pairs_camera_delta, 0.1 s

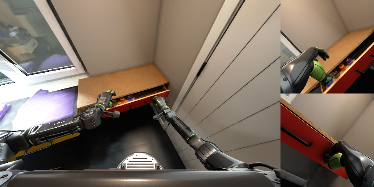R 123 65 843, -24 0 97, -27 -96 -7, 0, tips 16 41 123, 24 52 125, 5 46 123, -10 41 60, -22 40 55. L -175 44 606, 10 19 98, 2 98 -20, 56, tips 15 -11 124, 24 -82 125, 7 -82 125, -10 -40 66, -22 -39 59. Base. Head 0 50. Camera 716, 0 -64 -77

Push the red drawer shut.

R: position x=-9 y=-19 z=+12 rotation rx=+1.4 ry=-0.4 rz=+0.3 thumb thumb_x=+0 thumb_y=+2 thumb_z=-1 index index_x=+0 index_y=-1 index_z=+0 middle middle_x=+1 middle_y=+3 middle_z=+2 ring ring_x=+0 ring_y=+0 ring_z=+0 little little_x=+0 little_y=+0 little_z=+0 | L: grip=+1 thumb thumb_x=+0 thumb_y=+0 thumb_z=+0 index index_x=+0 index_y=+0 index_z=+0 middle middle_x=+0 middle_y=+0 middle_z=+0 ring ring_x=+0 ring_y=+0 ring_z=-1 little little_x=+1 little_y=+0 little_z=-1 | base forward=+0 left=+0 turn_left=+0.0 | head pan=+0.2 tilt=-0.1
